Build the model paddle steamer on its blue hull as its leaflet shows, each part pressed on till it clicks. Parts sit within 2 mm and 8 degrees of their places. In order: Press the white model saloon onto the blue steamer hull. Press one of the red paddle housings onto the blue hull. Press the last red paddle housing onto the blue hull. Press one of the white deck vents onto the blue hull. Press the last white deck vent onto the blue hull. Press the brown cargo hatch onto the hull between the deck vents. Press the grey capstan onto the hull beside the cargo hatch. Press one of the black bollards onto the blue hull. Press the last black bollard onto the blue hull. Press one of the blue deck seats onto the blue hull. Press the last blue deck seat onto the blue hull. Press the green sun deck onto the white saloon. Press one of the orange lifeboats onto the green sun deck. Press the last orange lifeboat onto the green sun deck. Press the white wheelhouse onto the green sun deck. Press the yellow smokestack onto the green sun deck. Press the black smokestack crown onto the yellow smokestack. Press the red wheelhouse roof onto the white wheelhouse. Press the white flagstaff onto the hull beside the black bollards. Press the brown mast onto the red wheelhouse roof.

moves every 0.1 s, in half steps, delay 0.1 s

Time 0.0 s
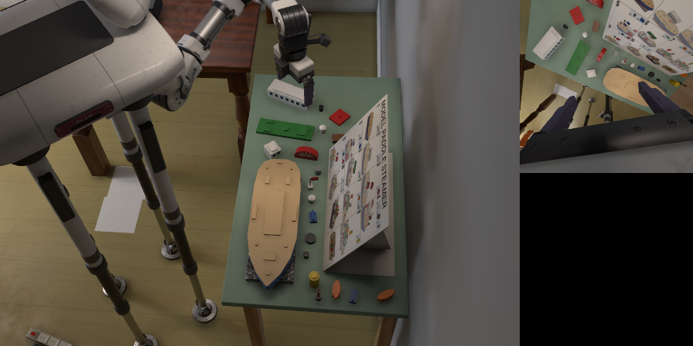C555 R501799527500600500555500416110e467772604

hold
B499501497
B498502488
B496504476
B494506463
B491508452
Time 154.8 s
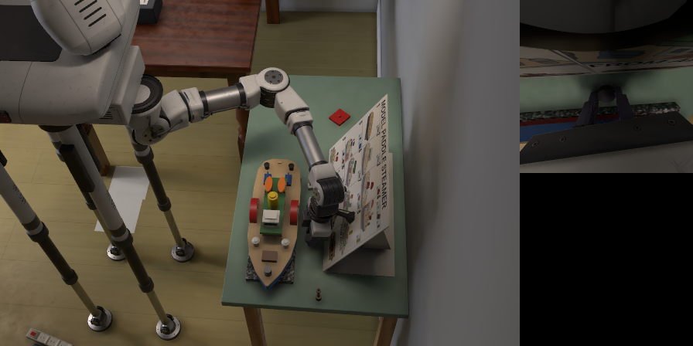C555 R508883463480598499507500400030e485816546

R497450500
R492420504
R487400508
R482390511
R475390513
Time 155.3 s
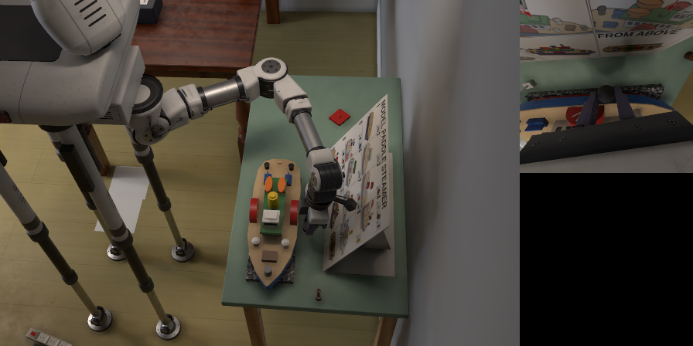C555 R506865464480598499507500400030e485808548

R458400519
R441410528
R431420535
R427432537
R431464535
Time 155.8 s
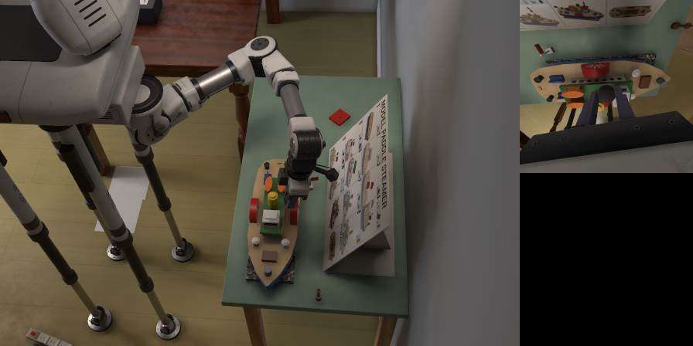C555 R493841471481598499507500400030e480796556

R443496529
R467514517
R490518507
R500512500
hold
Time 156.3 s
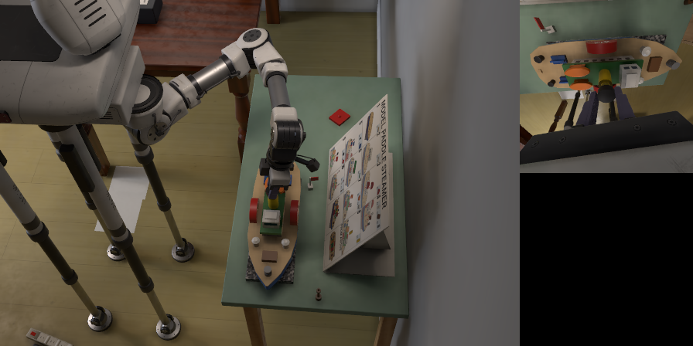C555 R483841476480598499507500400030e476795563

hold
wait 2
R502508501
R503514502
R502516501
R500512500
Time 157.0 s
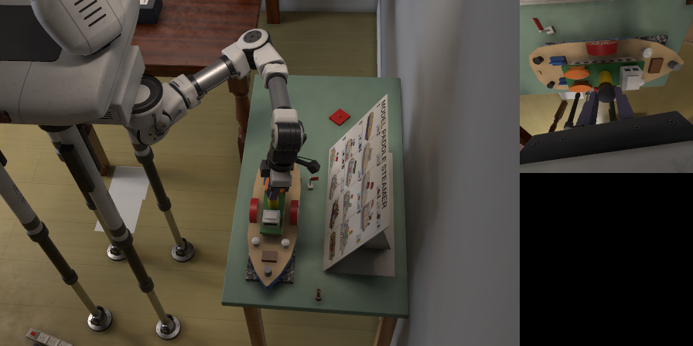C555 R484842476480598499507500400030e476796564

R500510500
R500510500
R500510500
R500508500
hold
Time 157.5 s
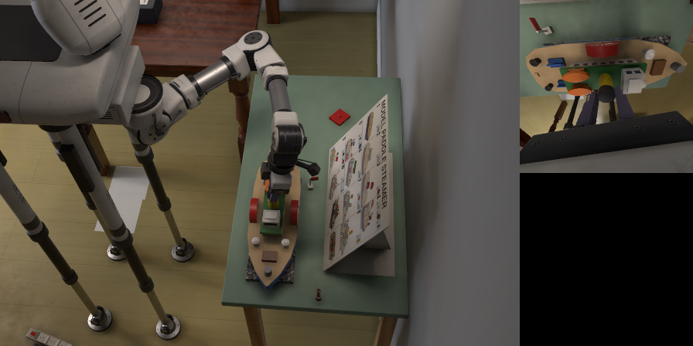C555 R484845476480598499507500400030e476797564

hold
R500504500500500500514
R500500500500500500510
hold
hold
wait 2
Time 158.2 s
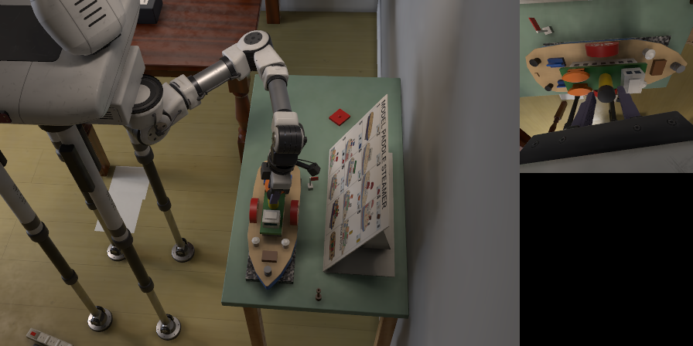C555 R484845476480598499507500400040e476797564

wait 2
R502482501
R504466508501498498500
R516460532502494497500
R531466559502488497518e464472541
R546486582502484497500e451478555
R550508593504482495500
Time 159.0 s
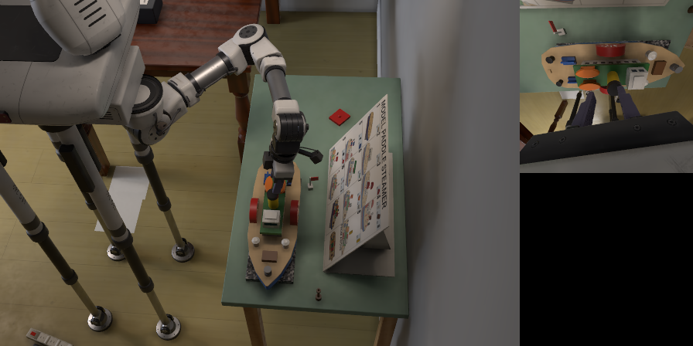C555 R487838482481598499511501401040e472793568

R550524596504482495500
R552532594505480494500
R552534594505480494500
R549534595505482494500
R549534595504482495500
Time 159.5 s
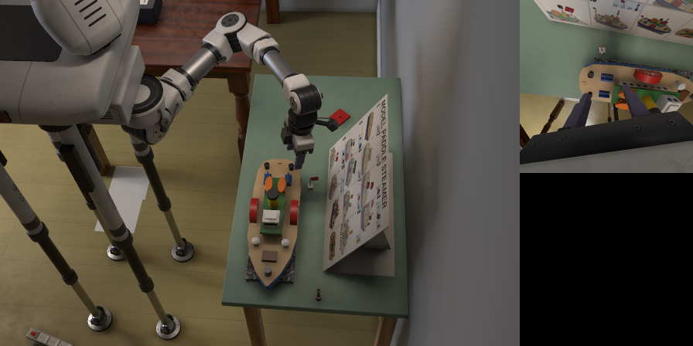C555 R500843506486599499528503404058e459795581

R550536593502482494500
R552536594503482492500
R552534594503482492500
R550532593502480494500
R550534593502480494500
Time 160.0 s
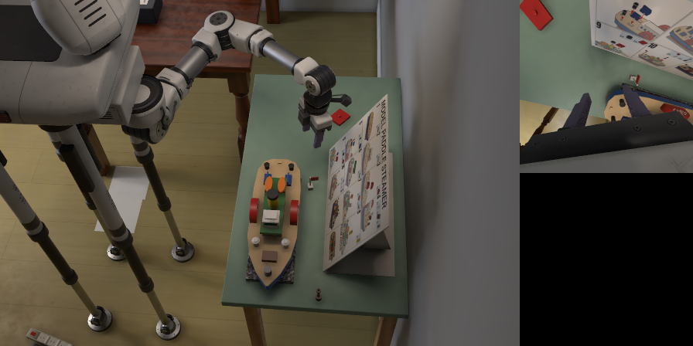C555 R513852531491600499543503410058e449800589

R550534593502482494500
R550534593503482492500
R550538593503482492500
R550544590502482494500
R548552586502482494500
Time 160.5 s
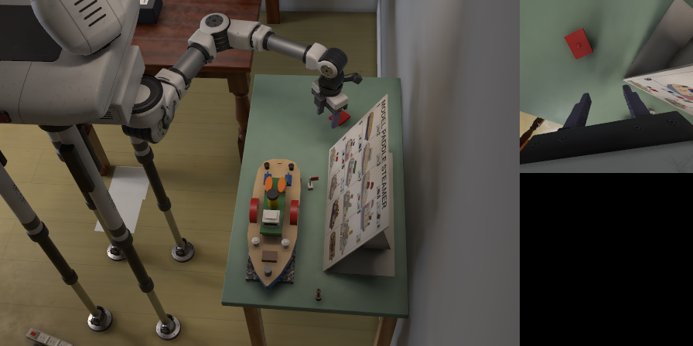C555 R525861555496600500558502419058e445804591

R544556578502484494500
R536554562501488496500
R526546545501490496500
R514534521
R505524506
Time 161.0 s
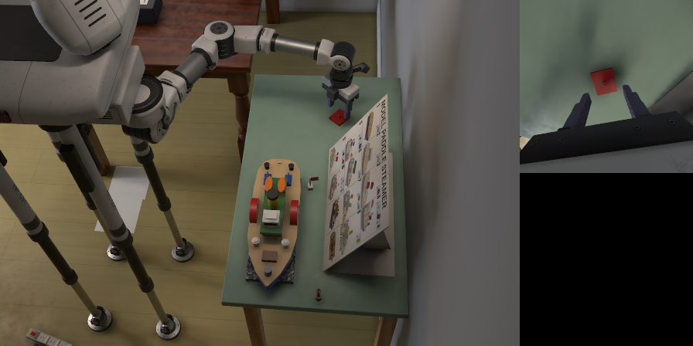C555 R535874574499600500568500427058e447810590

hold
R501504498
hold
hold
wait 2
R498508499
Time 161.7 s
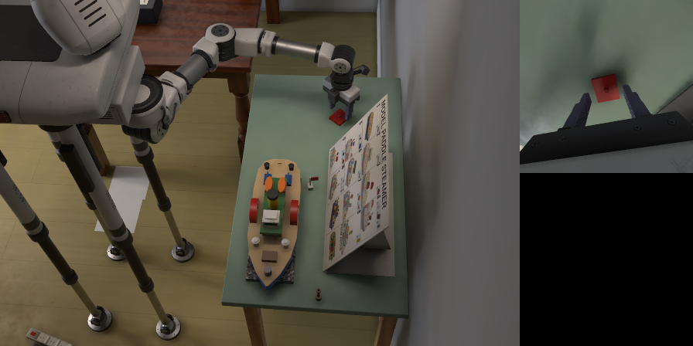C555 R536878574500600500569500427058e447812590

R498516499
R497524500
R500528500
R500522500
R500512500
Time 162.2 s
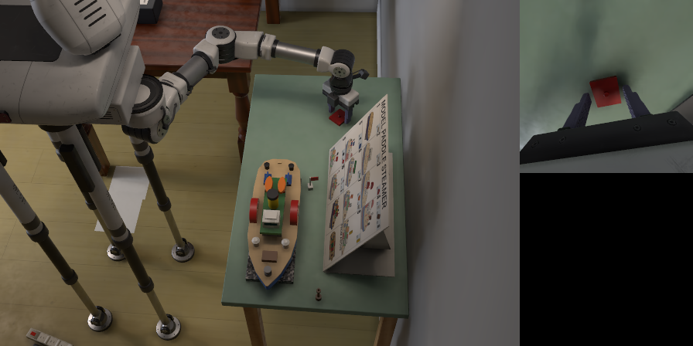C555 R536883574500600500569500427058e447814590

hold
R500502500
R500502500500500500477
hold
hold
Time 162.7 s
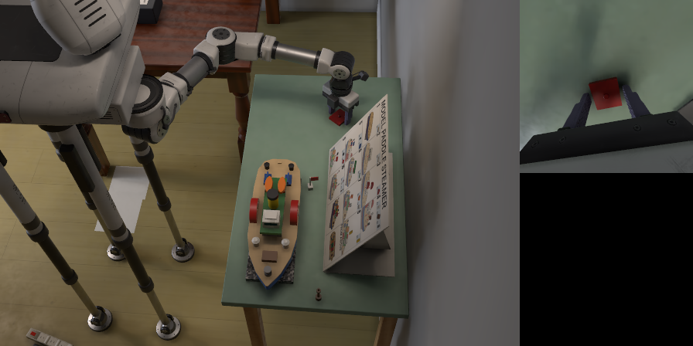C555 R535884574500600500569500427058e447815590

hold
hold
hold
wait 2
R500474497
R497448490500502500500
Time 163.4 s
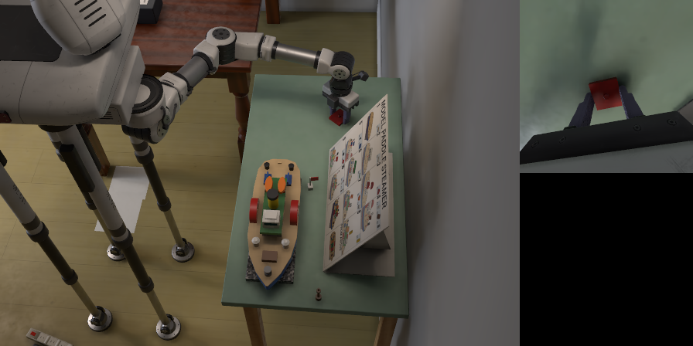C555 R535884574500600500569500427046e447815590

R484426468500508500500
R472420444500514500500
R464418428500516500500
R460424420499518502500e492466504
R456438412500520503500e497474500
